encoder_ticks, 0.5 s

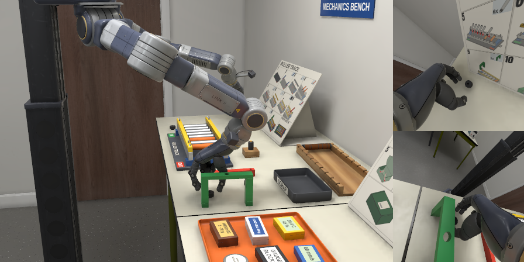R joints 60 77 -119 63 110 -91 -153, 358 -388 33, 0 1 -100, -89 45 0, 44, tips 15 18 124, 24 76 125, 6 76 125, -10 40 66, -22 39 60. L joints 40 67 -92 57 33 -72 90, 620 379 62, 0 -1 -100, -50 -87 1, 43, tips 15 -18 124, 23 -76 125, 6 -76 126, -10 -40 66, -22 -39 60. Torso joints 656. Base. Camera 169 -1487 511, 14 95 -28, 99 -15 -2
2732,2924,693,2767,3302,1017,312,44,15,18,124,24,76,125,6,76,125,-10,40,66,-22,39,60,2506,2807,1002,2693,2426,1227,3072,43,15,-18,124,23,-76,125,6,-76,126,-10,-40,66,-22,-39,60,656,0,0,2048

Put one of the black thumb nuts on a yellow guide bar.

2733,2924,692,2769,3302,1017,312,43,15,17,124,24,77,125,6,76,125,-10,40,67,-21,39,61,2369,2791,1052,2470,2430,1229,3149,43,15,-18,124,23,-76,125,6,-76,126,-10,-40,66,-21,-39,59,656,0,0,2048
